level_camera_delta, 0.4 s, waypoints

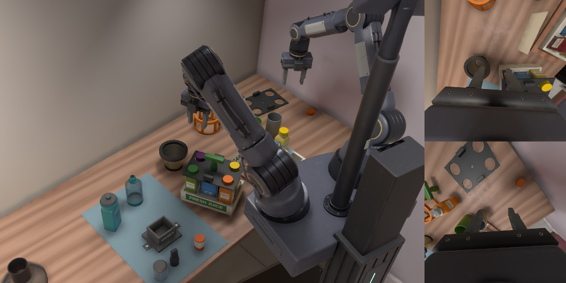R 358 1131 1564, 0 100 0, 100 0 6, 58. L -11 1131 1301, 0 100 0, 88 0 -47, 46. Base. Camera 2092, 2 68 73, 100 -4 0

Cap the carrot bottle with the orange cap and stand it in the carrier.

R587560537500454500500 L500500500 B500500500
